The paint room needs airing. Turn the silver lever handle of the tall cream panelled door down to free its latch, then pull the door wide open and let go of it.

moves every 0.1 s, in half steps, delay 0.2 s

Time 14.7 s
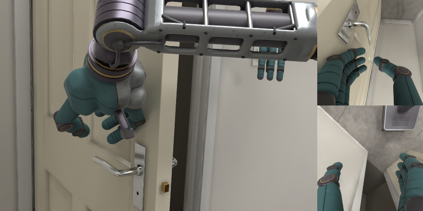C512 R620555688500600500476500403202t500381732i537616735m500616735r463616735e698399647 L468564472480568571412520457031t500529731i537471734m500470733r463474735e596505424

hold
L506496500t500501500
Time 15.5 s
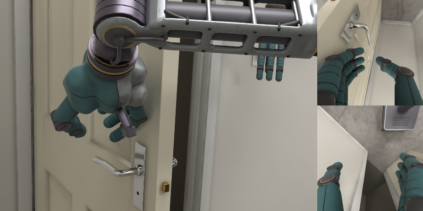C512 R619555688501600500477500403202t500381732i537616735m500616735r463616735e698399647 L471561463480568570414522454057t500544732i537459735m500458734r463459735e600502419

L554492400504492490500t500519500i500481500m500482500r500482500
L555496399504490487500t500520500i500481500m500481500r500482500
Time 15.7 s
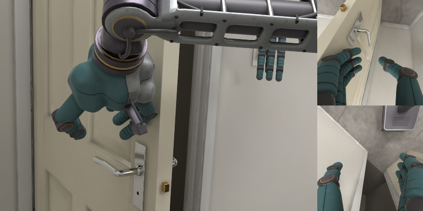C512 R620555688501600500476500403202t500381732i537616735m500616735r463616735e698399647 L475559455480568570416525452074t500552732i537451735m500450734r463450735e603501414

R501498501 L558496398504490487500t500520500i500481500m500481500r500482500
Re492504506 L561496401504490487500t500518500i500484500m500483500r500483500e523506475
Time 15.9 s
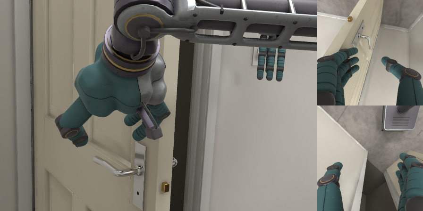C512 R619555688501600500476500403202t500381732i537616735m500616735r463616735e698399647 L481559442480568570420529448101t500565732i537436735m500436735r463436735e608500409

L561496404502492489500
L560498408502492489500
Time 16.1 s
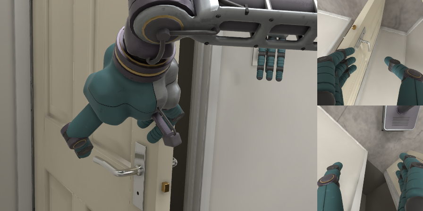C512 R619555688501600500476500403202t500381732i537616735m500616735r463616735e698399647 L485559435480568571422532446118t500574732i537427735m500428735r463428735e611500405

L555498420504492490500
L548498438502494491500
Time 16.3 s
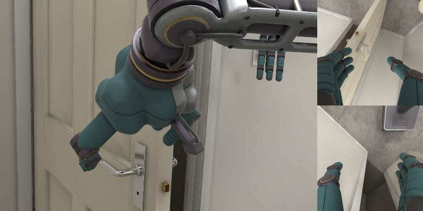C512 R619555688501600500476500403202t500381732i537616735m500616735r463616735e698399647 L491559424480568571425536444133t500581732i537421735m500421735r463420735e615500402

L535496459500496494500
L518494484
